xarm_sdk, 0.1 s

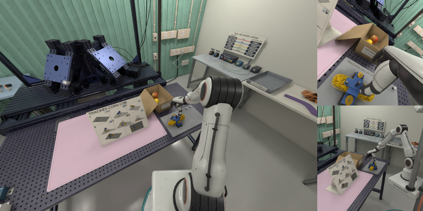R 691 -21 108, -2 4 -100, 90 44 0, 75, tips 21 1 176, 21 132 178, 8 62 106, -14 58 94, -30 55 84. Base. Camera 24 154 848, 71 -2 -71, -3 -100 0
arm.set_servo_cartesian([691.2, -21.5, 107.8, 180.0, -2.6, 116.0])
arm.set_gripper_position(467)
arm.move_thumb(21.4, 0.5, 176.4)
arm.move_index(21.0, 131.5, 177.9)
arm.move_middle(8.2, 62.0, 105.5)
arm.move_ring(-14.4, 57.5, 93.6)
arm.move_little(-30.4, 55.2, 84.4)
base.move(0.0, 0.0, 0.0)

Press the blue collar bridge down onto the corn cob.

arm.set_servo_cartesian([693.3, -21.3, 103.0, 180.0, -2.6, 116.0])
arm.set_gripper_position(465)
arm.move_thumb(21.5, 0.5, 176.4)
arm.move_index(21.0, 131.7, 177.9)
arm.move_middle(8.2, 62.0, 105.7)
arm.move_ring(-14.5, 58.2, 92.8)
arm.move_little(-30.0, 55.6, 84.1)
base.move(-0.1, 0.1, 0.0)
